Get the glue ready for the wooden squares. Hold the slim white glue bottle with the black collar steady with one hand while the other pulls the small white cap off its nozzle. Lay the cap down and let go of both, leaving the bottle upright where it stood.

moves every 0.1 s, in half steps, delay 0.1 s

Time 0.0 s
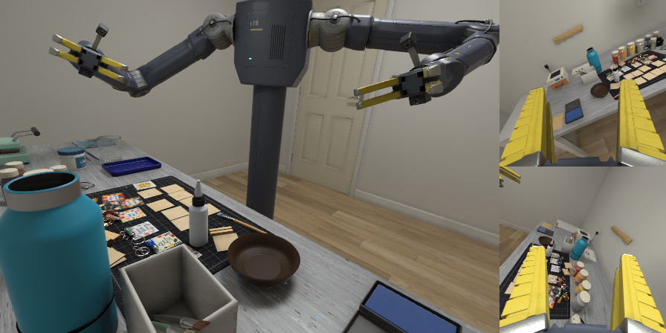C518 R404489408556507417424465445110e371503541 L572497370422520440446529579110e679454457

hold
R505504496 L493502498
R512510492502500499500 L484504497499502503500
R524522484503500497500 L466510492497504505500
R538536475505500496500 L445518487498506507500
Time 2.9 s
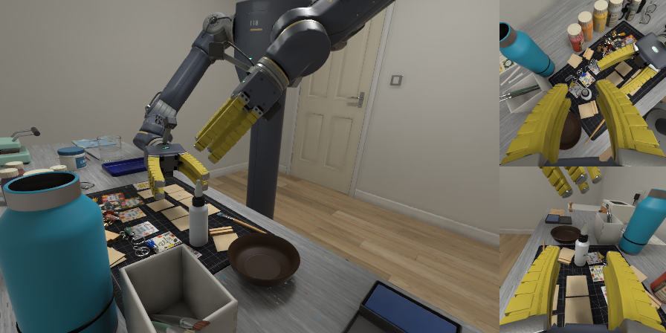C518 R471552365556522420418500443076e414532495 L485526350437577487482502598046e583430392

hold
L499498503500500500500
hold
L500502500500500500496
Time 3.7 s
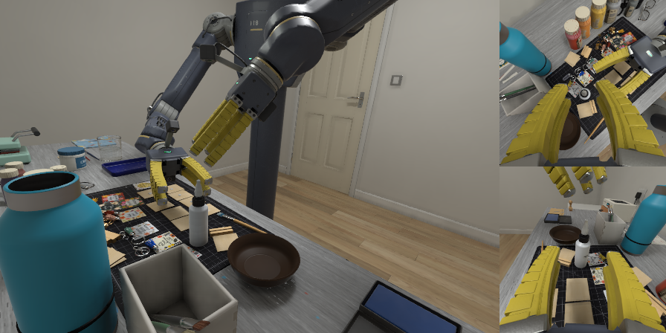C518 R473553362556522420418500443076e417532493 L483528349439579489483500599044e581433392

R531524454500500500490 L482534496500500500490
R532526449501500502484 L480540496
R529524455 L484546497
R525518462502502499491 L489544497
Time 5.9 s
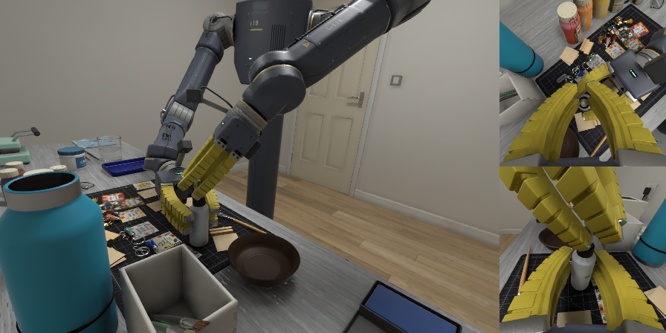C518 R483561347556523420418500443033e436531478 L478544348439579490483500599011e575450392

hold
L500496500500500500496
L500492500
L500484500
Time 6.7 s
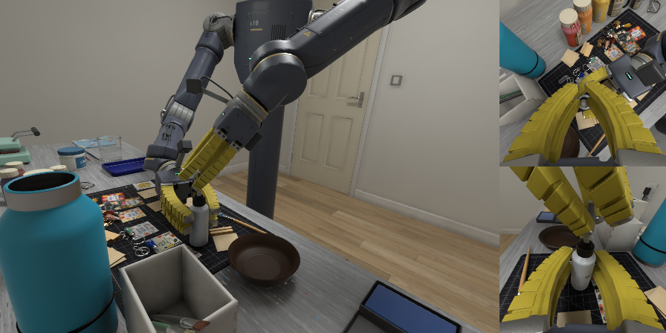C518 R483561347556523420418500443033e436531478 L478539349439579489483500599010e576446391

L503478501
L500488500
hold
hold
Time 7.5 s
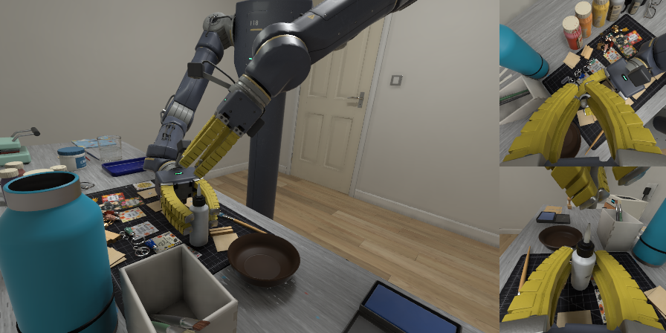C518 R483561347556523420418500443033e436531478 L480534348439579489483500599010e578442391

L558502485500498500500
L580504480500496500500
L590508479500494500500
L595514475503492501500
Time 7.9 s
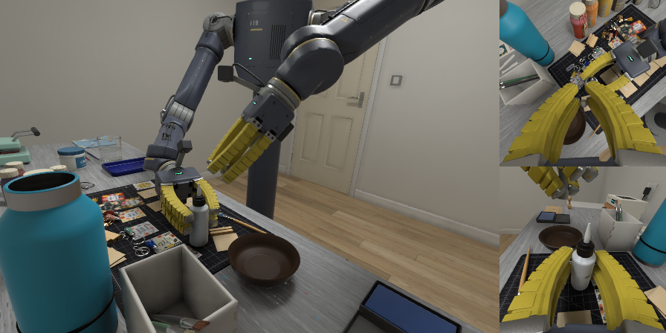C518 R483561347556523420418500443033e436531478 L494535345440579488481501598010e588442392

L595518475502492499500
L593524476500492500500e565514512
L590532479500490500500
L587542477500490500500
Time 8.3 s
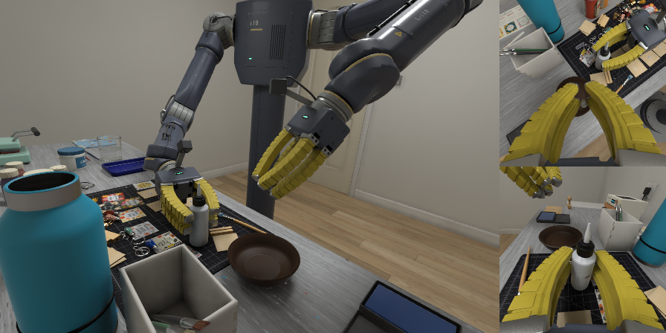C518 R483561347556523420418500443033e436531478 L514540340440579485475500597010e604446394

L581550477500492500500
L572564481500492500500
L562574484498492501500
L547578489498494501500
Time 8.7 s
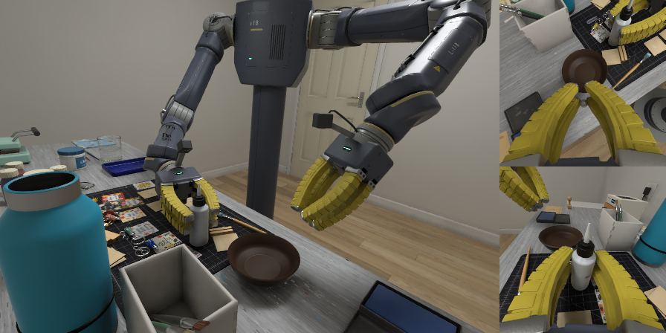C518 R483561347556523420418500443033e436531478 L531552336441579481469499595010e615455398

L531578492
L515564495
L506546498
L502528499
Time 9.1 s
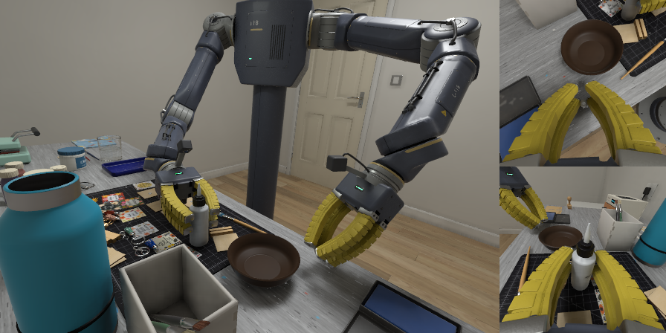C518 R483561347556523420418500443033e436531478 L537567334441578480467500594010e616470401

L500518500
L500508500
hold
hold
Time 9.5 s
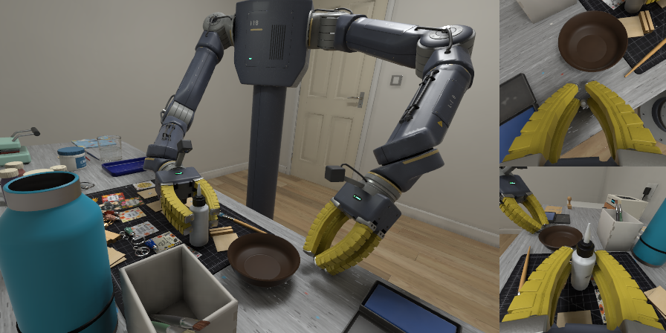C518 R483561347556523420418500443033e436531478 L537570334441578479467500594010e615474402

hold
R500500500500500500519 L500500500500500500512
hold
hold
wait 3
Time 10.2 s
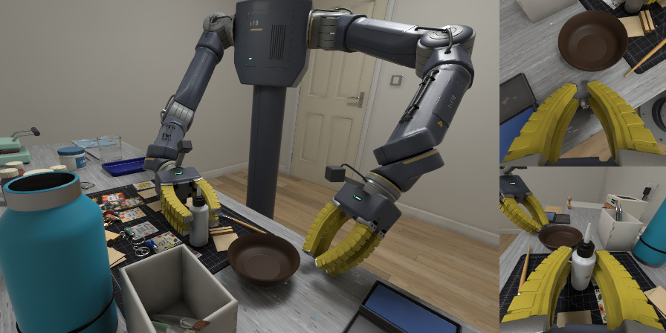C518 R483561347556523420418500443043e436531478 L537570334441578479467500594021e615474402

R498500501500500500509 L500498500
R492496509 L500488500
R487492519500500500509 L503476501500500500506
R476482535 L507454502
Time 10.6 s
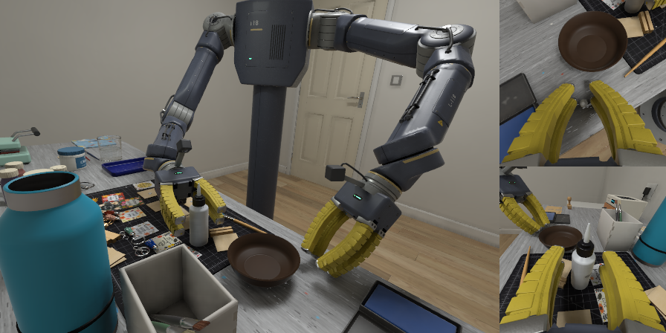C518 R483560348556523420418500443063e435532479 L537569334442578479467500594024e615473402

R464472550500500500509 L514432504500500500515
R454460566 L527416510
R452450573500500500510 L540412514502500499522
R457450567 L545420515
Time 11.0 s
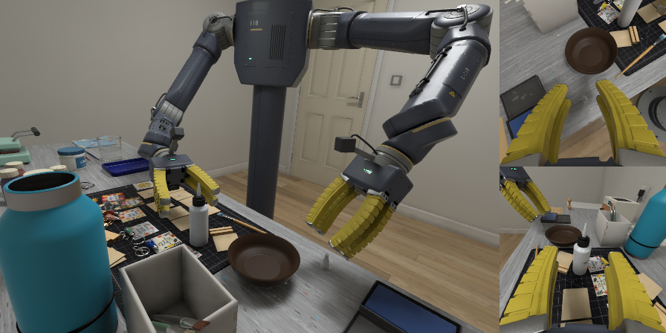C518 R475555358555523420418500443081e420531488 L541556335442578479467500594048e622461402

R465456554499498498500 L542434513500502500523
R477468537 L533456510
R486478521 L521474506
R495490510 L508488504502500499500
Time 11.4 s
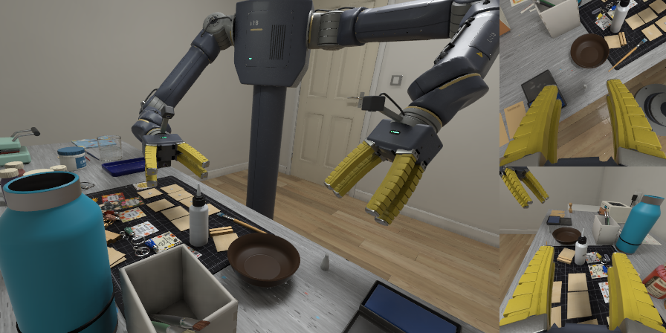C518 R467545370555523420418500443091e407529499 L550542338442578479467501594081e633451406

R499496503 L503498501
hold
hold
hold
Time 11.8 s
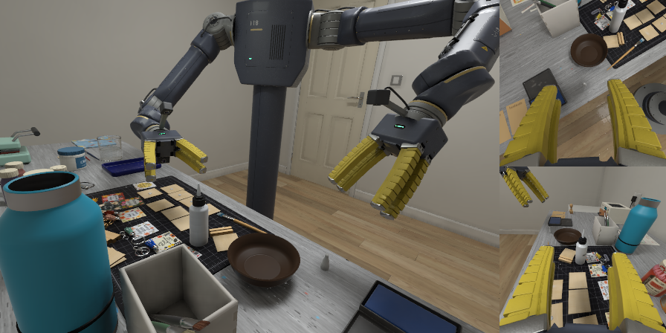C518 R466544371556523420418500443091e406529500 L551540339442579479467500594081e634449406

hold
hold
hold
hold
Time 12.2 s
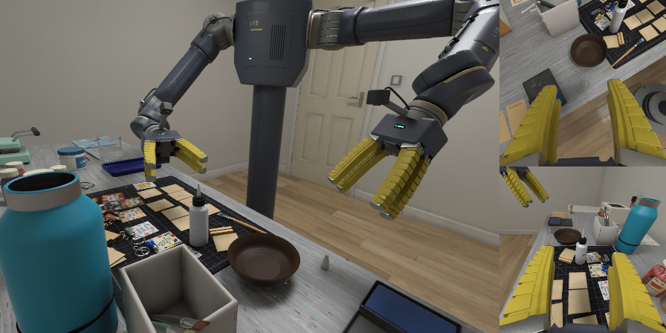C518 R467544371556523420418500443091e406529500 L551540339442579479467500594081e634449406

hold
hold
hold
hold
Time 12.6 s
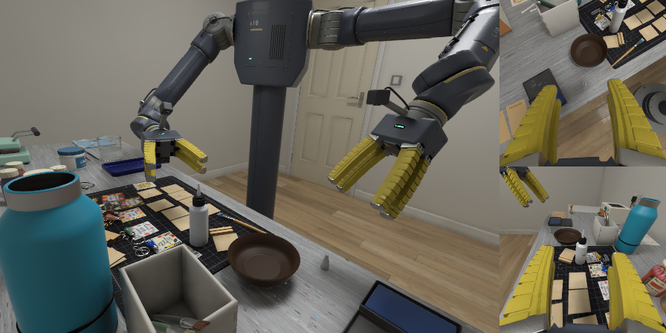C518 R467544371556523420418500443091e406529500 L551540339442579479467500594081e634449406

done
